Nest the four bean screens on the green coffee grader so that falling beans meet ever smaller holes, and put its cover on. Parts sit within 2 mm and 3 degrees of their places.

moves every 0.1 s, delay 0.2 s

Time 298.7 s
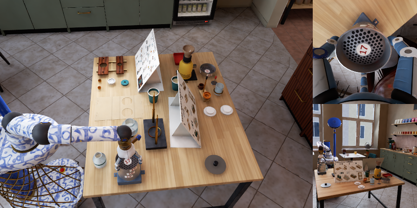C550 R471793406500600500533500406119t500429647i559529647m442529648e391719397

Rt500514502i485488501m515488501
Rt500501500i500500501m500500501
R500501500t500499500i501500500m499500500
Rt500499500i501501500m499501500
Rt500498500i501500500m499501500
Rt500498500i502501500m498501500
Rt500494500i508506500m493506500
Rt500495501i510509500m490508500
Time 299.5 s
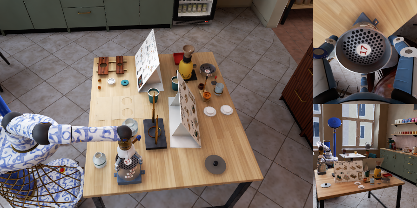C550 R471794406500600500533500406126t500425647i562531647m439531648e391719397

Rt500494500m492508499
Rt500497500
hold
Ri499501500
R499496500m500501500
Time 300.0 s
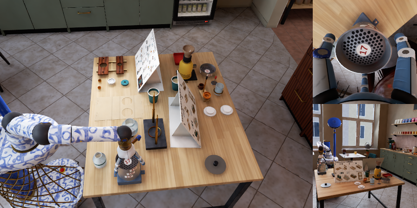C550 R471794406500600500533500406142t500417647i572540647m429540647e391719397

R499487500t500501500
R498476501
R496467504
R491463509500495500500
R483463515500488500500
R476468521500484501500
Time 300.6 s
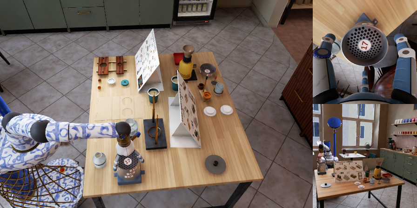C550 R470783407501600500534500406142t500418647i571541647m429541647e388713398

R472474525500482501500
R470480528501482501500
R468483529501482501500e476476504
R467485530500482501500e476477505
R467485530500482501500e477480504
